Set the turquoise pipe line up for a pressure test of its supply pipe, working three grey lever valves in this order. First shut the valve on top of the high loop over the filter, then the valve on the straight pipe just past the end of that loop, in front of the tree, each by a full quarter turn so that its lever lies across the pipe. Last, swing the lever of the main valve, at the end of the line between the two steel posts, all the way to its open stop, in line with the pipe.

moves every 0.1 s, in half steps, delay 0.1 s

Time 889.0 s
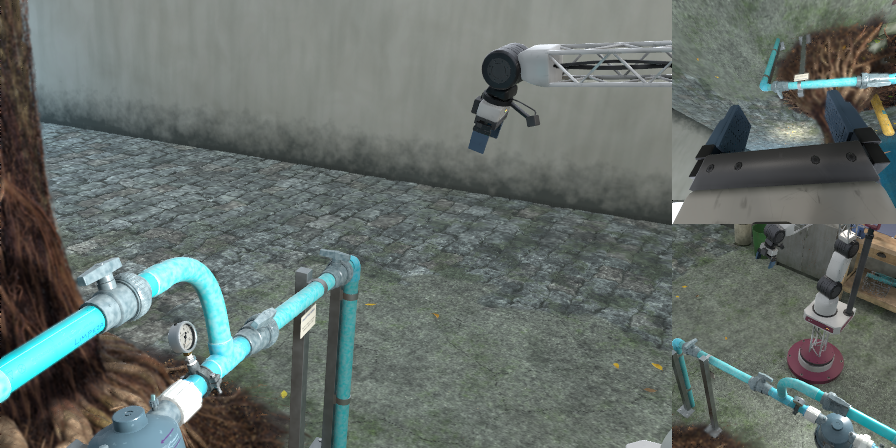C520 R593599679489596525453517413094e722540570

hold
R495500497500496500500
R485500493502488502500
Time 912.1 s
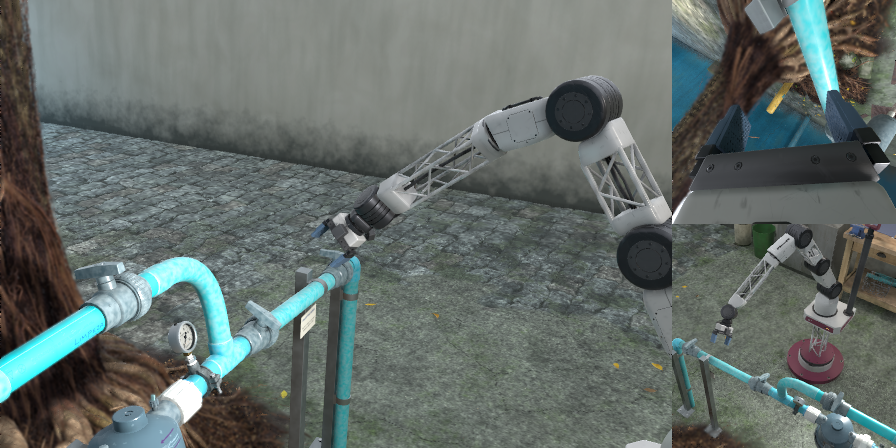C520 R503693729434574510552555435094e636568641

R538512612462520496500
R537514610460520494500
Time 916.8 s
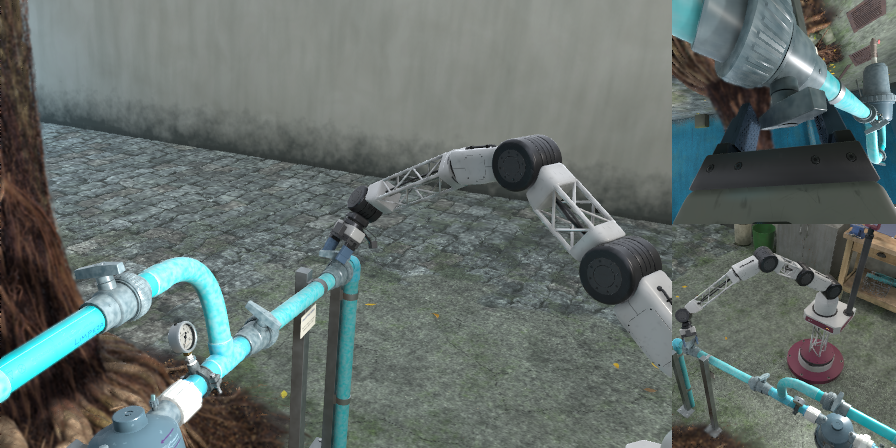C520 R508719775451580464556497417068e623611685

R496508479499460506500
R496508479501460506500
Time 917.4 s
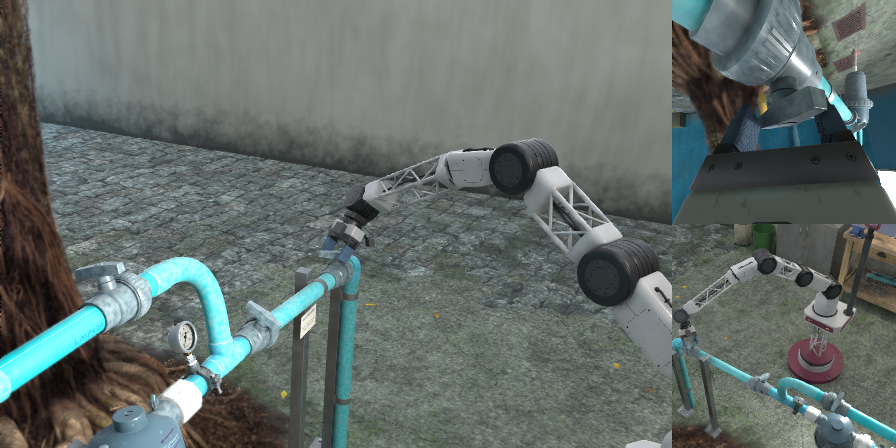C520 R509719775456579458567498425068e622614686

R499510477501448506500
R501510476501438506500
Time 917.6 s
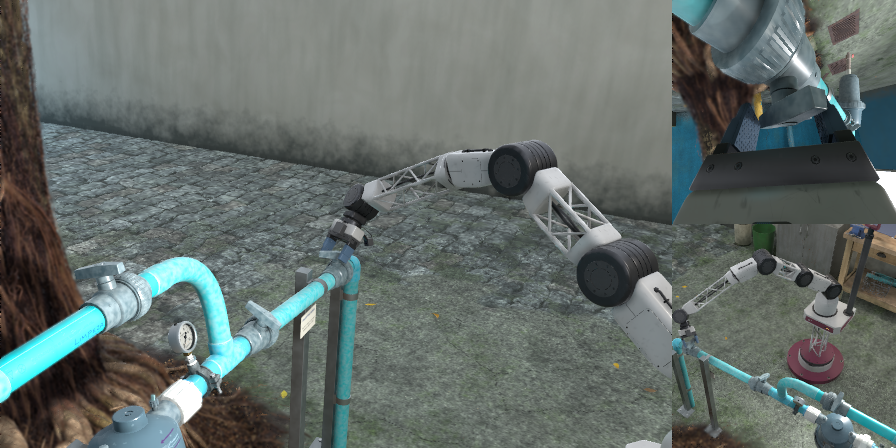C520 R509718775458579456571498429069e622615687

R501510476501434506500
R503512476501434506500
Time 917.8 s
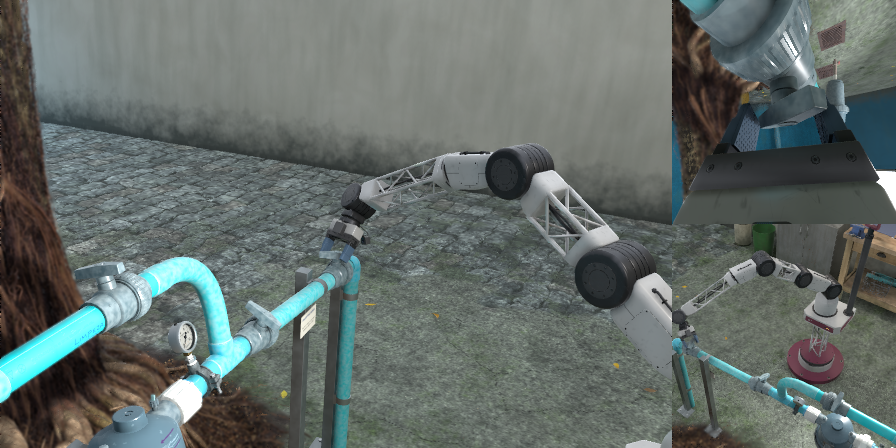C520 R509718774463579452580500439069e620617688

R503512476499434506500
R505512476499432506500
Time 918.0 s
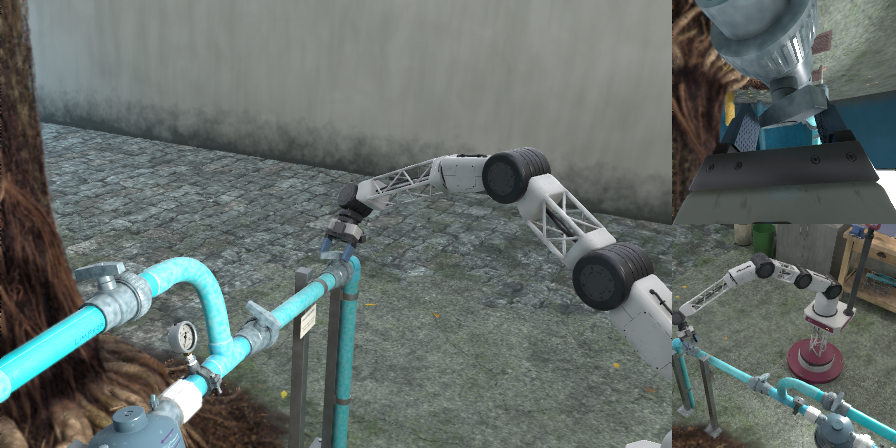C520 R509718774471579446589501454069e618622689

R507512477501432506500
R507512477501432506500
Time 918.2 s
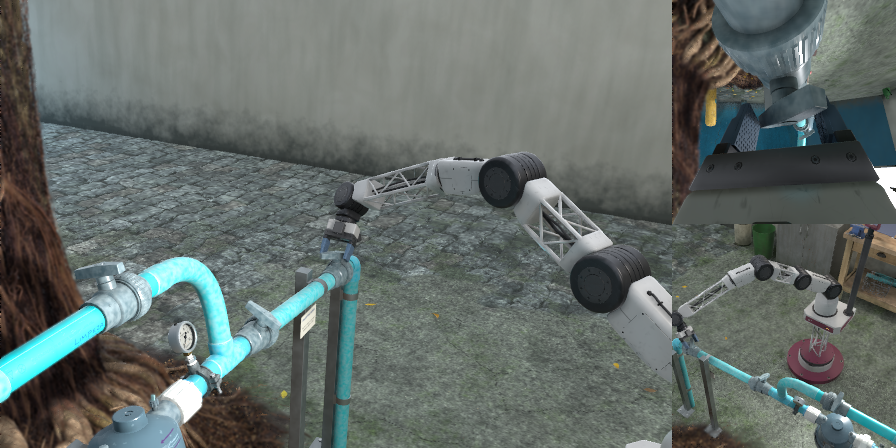C520 R510718774476579444593502464069e617623690

R508514479501434504500
R508514479499434504500
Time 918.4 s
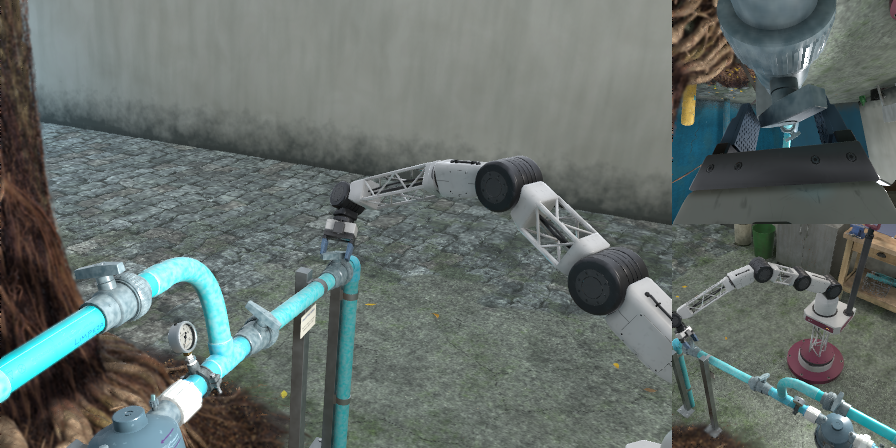C520 R510718773483580442597504477069e616626690

R510514480499432504500
R510514480501432504500
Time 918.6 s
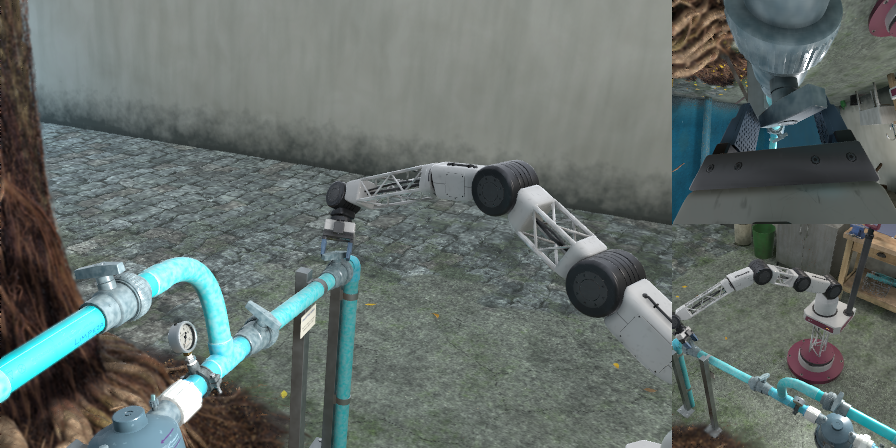C520 R510718773491580440599505490069e614629691

R512514482501434504500
R512514482499434504500
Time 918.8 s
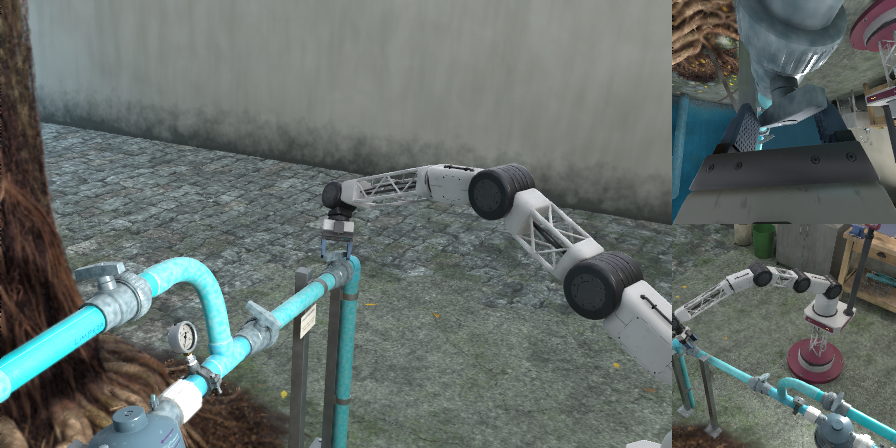C520 R511718773498580441600506505069e612632691

R513514484499438504500
R511514484500444502500
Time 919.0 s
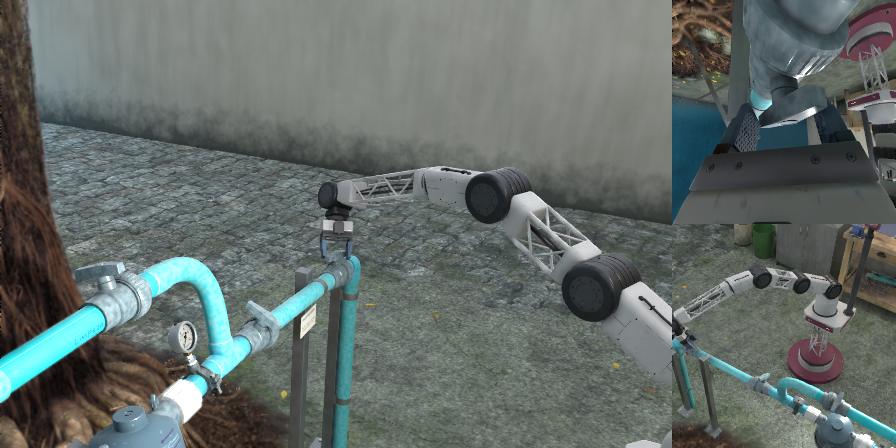C520 R511718773505581441598507518068e610634691

R511514486500448502500
R511516486500452502500
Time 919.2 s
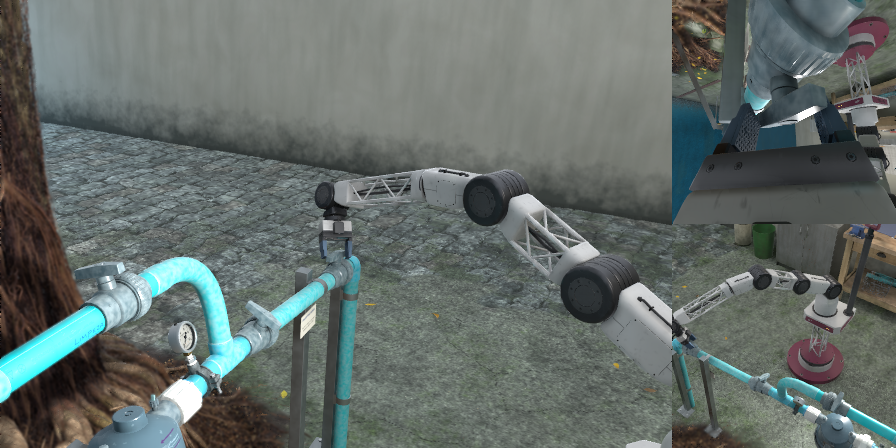C520 R511718773510581442596507527068e609636691

R511516486500456502500
R511516486500458502500
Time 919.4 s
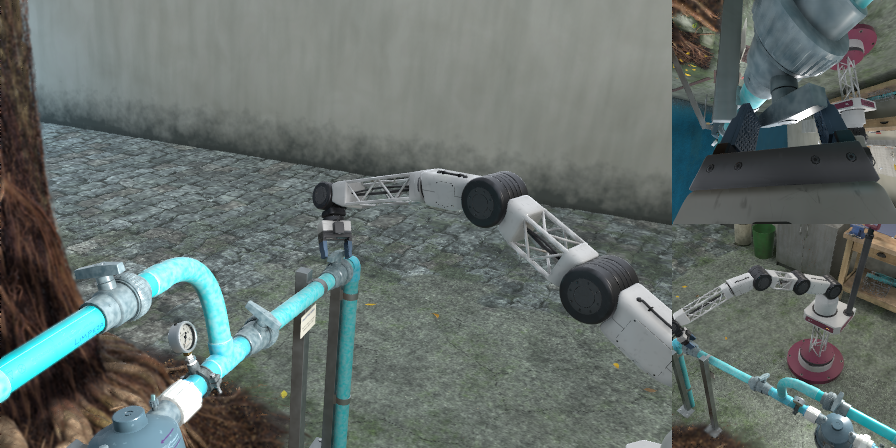C520 R512718773514581443594508534068e608637690

R511516486500458502500
R513516488500458502500
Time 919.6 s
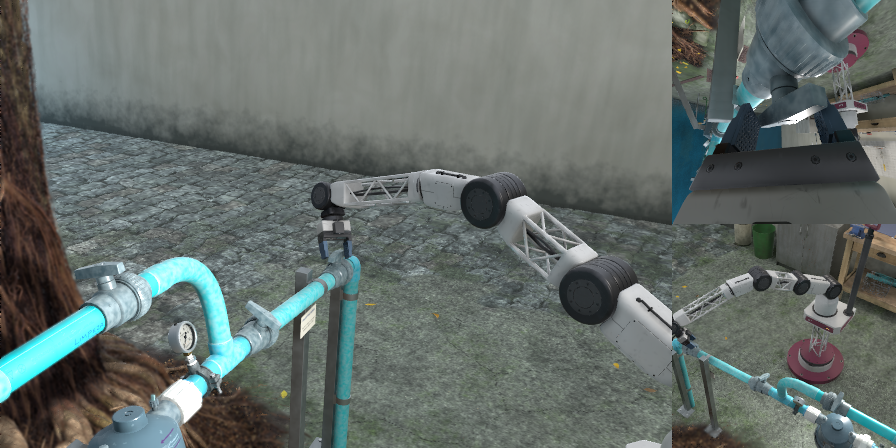C520 R512718773515581444593508537068e607638690

R513516488500450502500
R500500500500500500500
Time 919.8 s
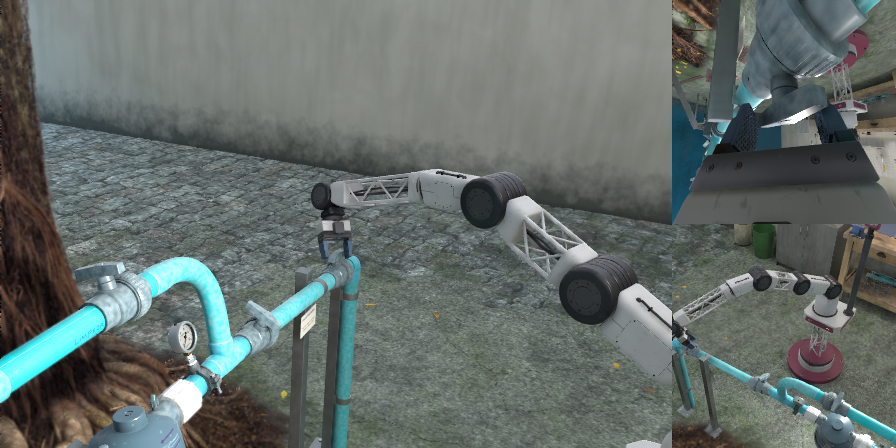C520 R512718773515582444592509538069e607638690

hold
hold
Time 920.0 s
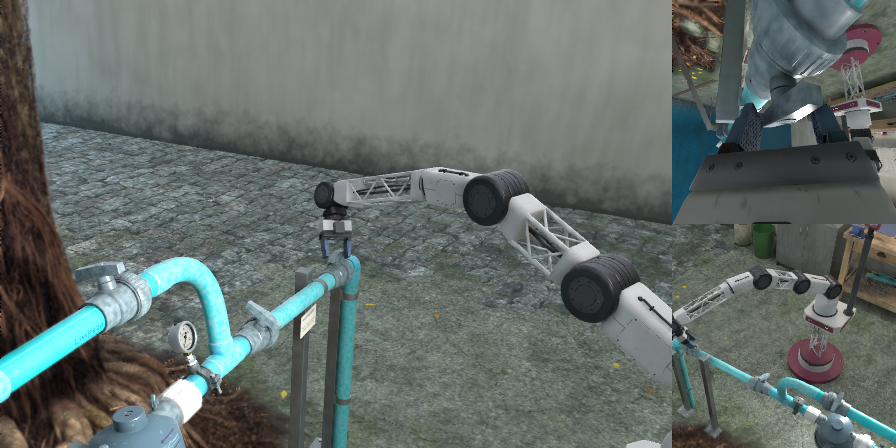C520 R512718774509582443597506524059e609636690

R501502496497470504500
hold
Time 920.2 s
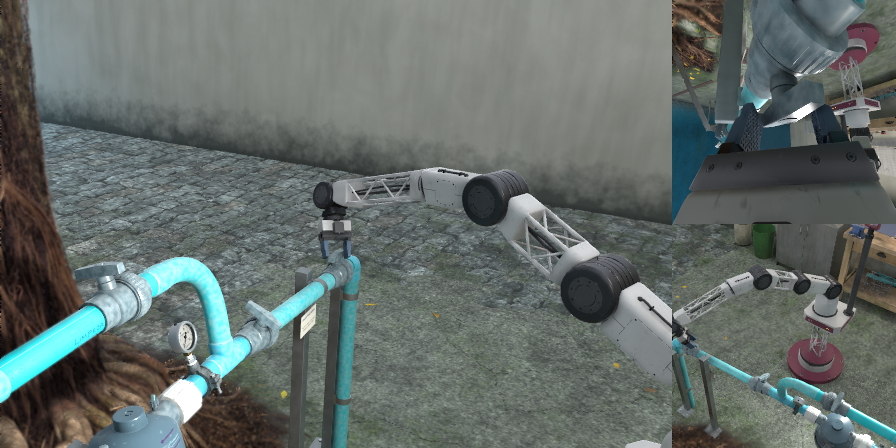C520 R512718773513582444595507531062e608636690

R500500502498490502532
R500498502498502502500
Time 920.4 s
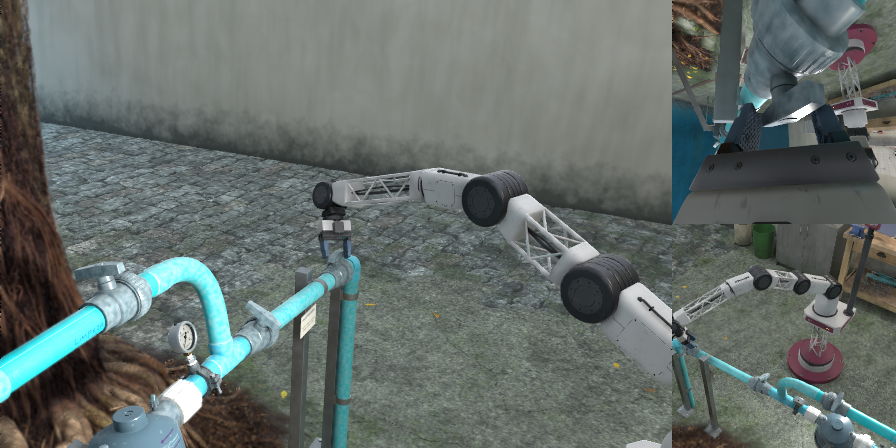C520 R512718773513582444595507531062e608636690

R499490504498506502500
R498476508498502502500
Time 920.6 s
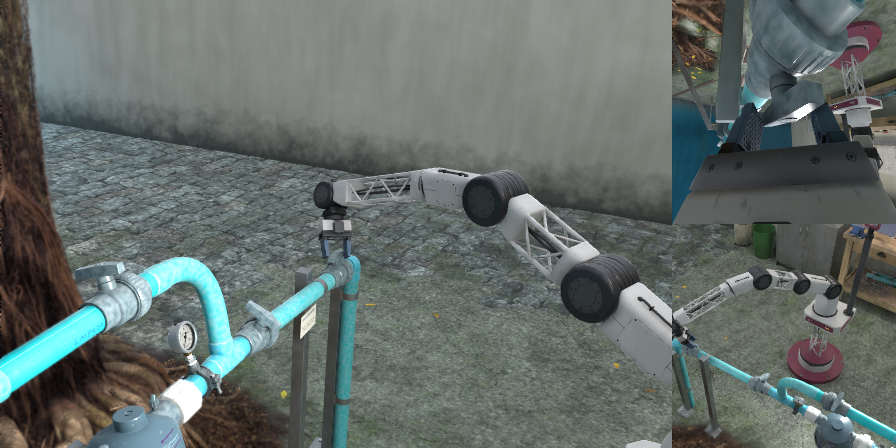C520 R511717773510581442596507527067e609636690

R500460510500502500500
R502444509500508500500
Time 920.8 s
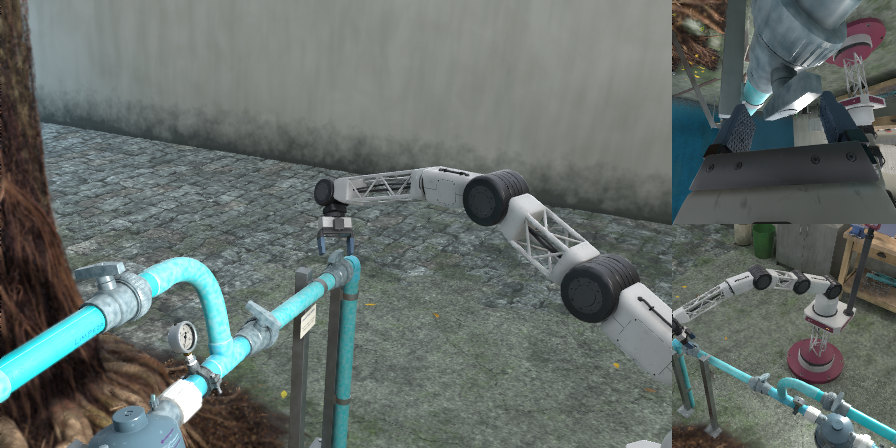C520 R511714774510581442596507527089e609636691

R505436507498516500500
R505438505498524498500
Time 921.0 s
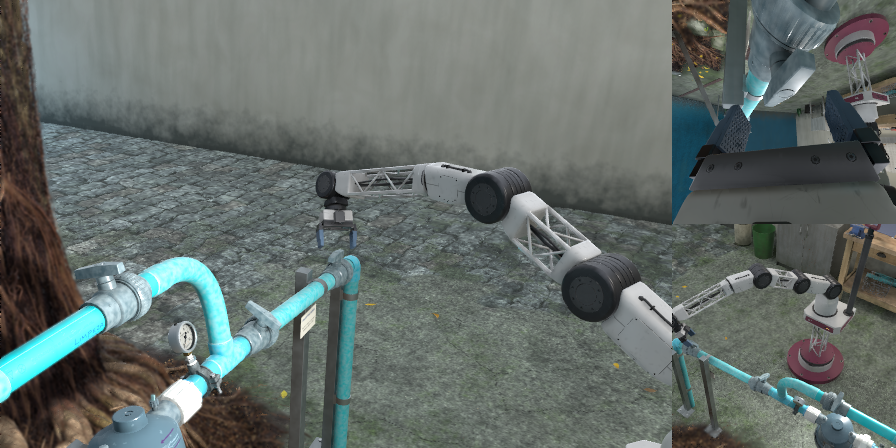C520 R512708774508581442597507523094e610634691

R508442502498530498500
R509446498498532498500
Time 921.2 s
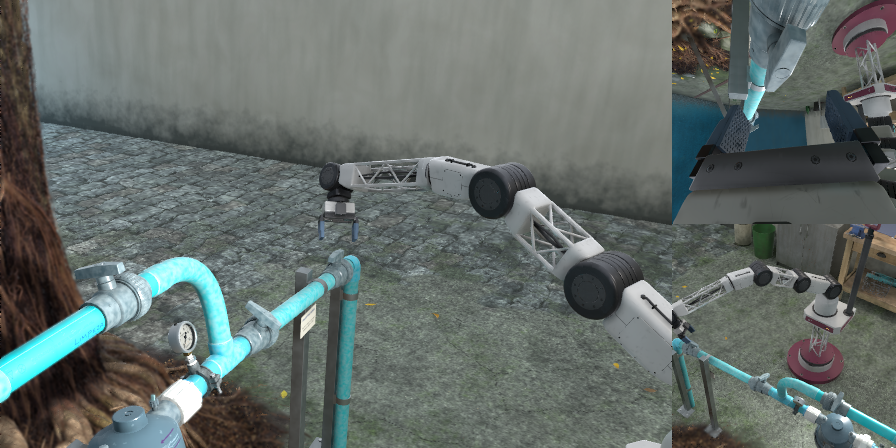C520 R512702775503581441599506513094e612631690

R509450494498532498500
R510450490498532498500
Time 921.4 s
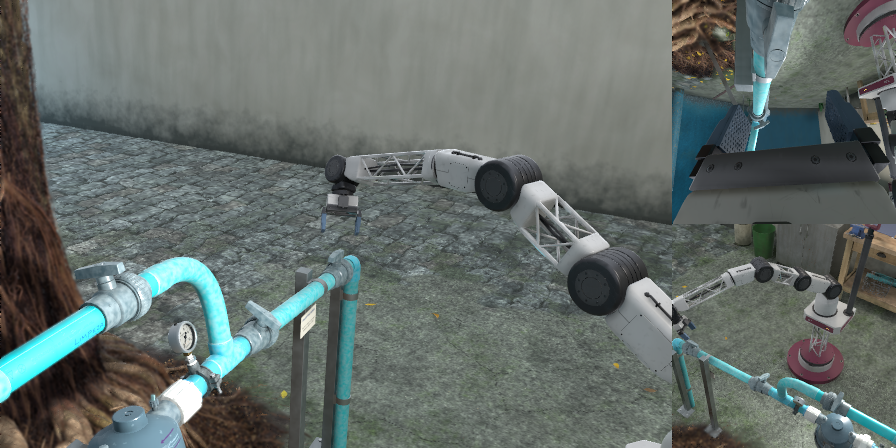C520 R513696774497580440600505501094e615625689

R515446487498532498500
R518446483498528498500
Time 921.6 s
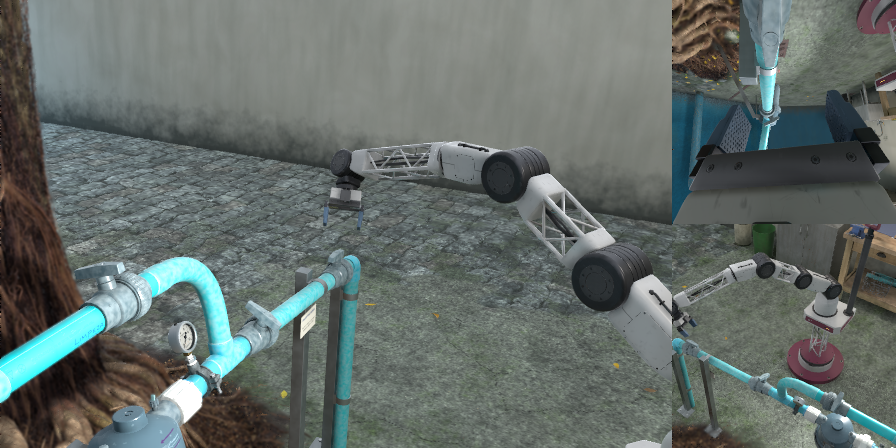C520 R514691773490580441599504489094e618619687

R518450481498520500500
R518460483498512500500
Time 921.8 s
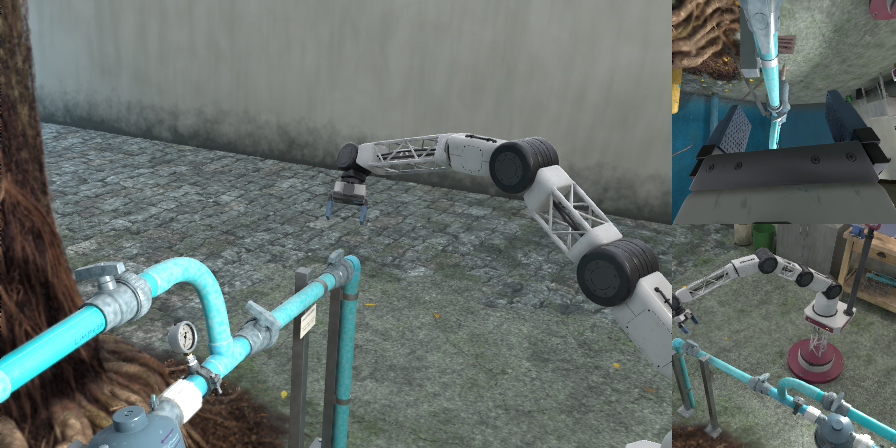C520 R516685771485580441598504480094e622612685

R513474488
R506486493500502500500
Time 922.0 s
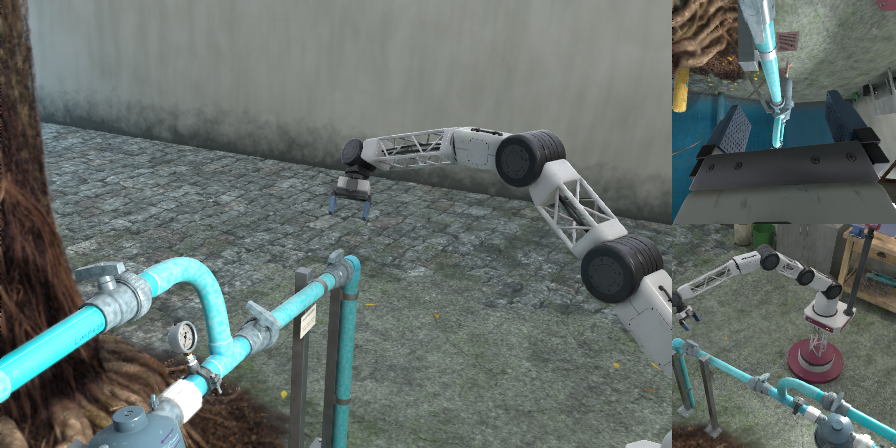C520 R518681770483579442597503476094e624607683

hold
hold
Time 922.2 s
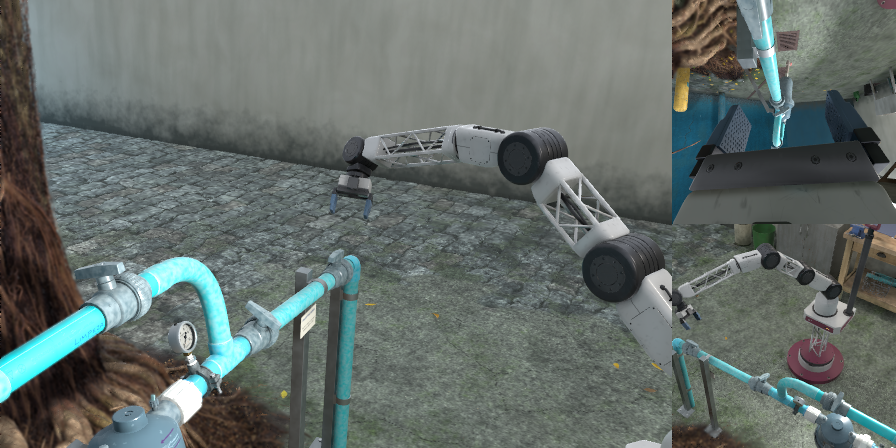C520 R518680769483579442597503476094e625605682

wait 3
R502500502
hold
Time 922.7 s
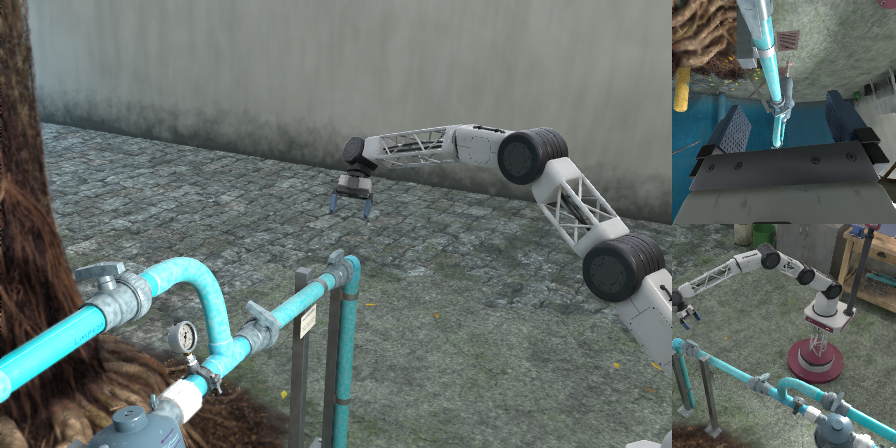C520 R518680769483579442597503476094e625605682

hold
hold
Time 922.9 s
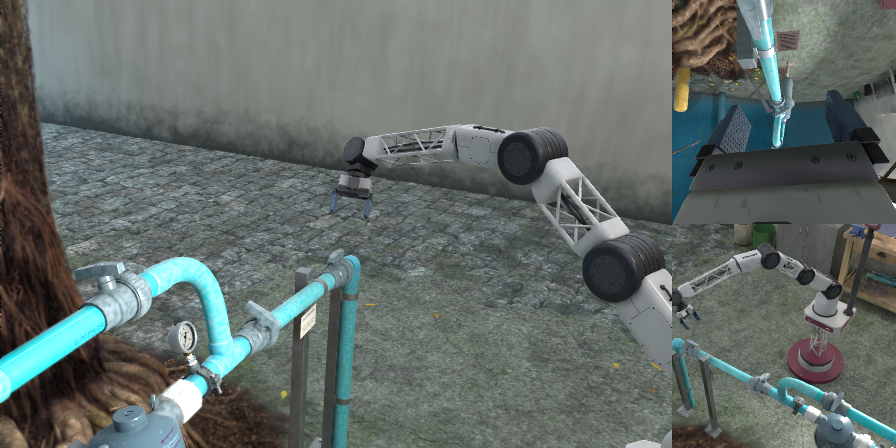C520 R519680769483579442597503476094e625605682

hold
hold
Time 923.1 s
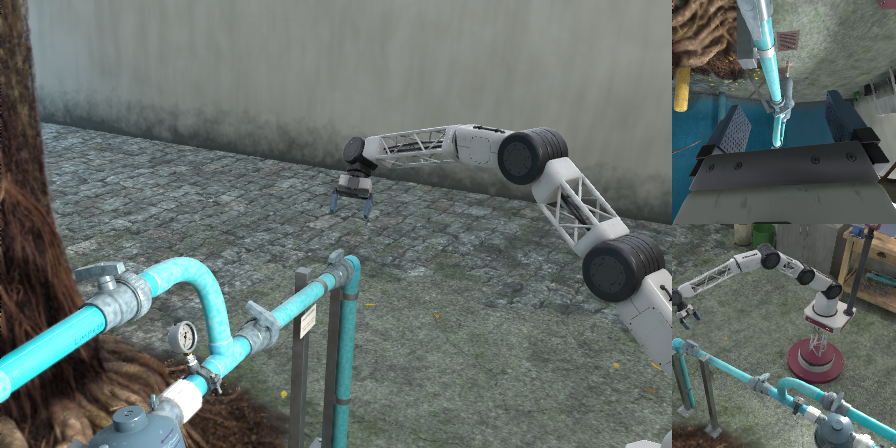C520 R519680769483579442597503476094e625605682

hold
hold
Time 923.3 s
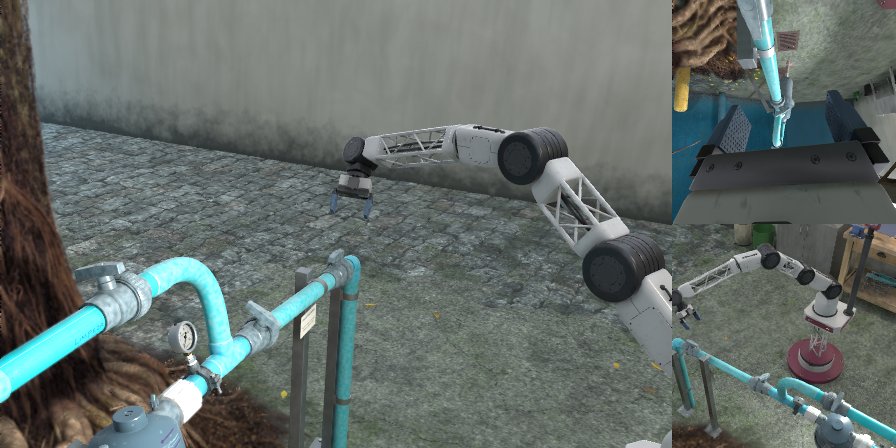C520 R519680769483579442597503476094e625605682

hold
hold
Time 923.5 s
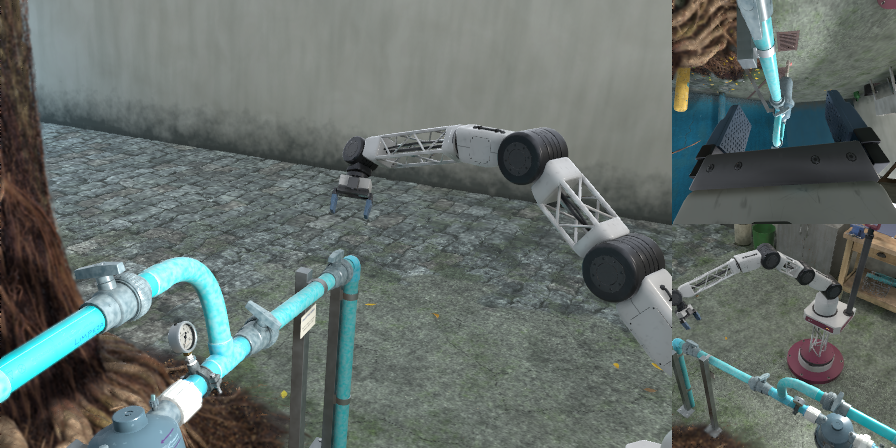C520 R519680769483579442597503476094e625605682

done
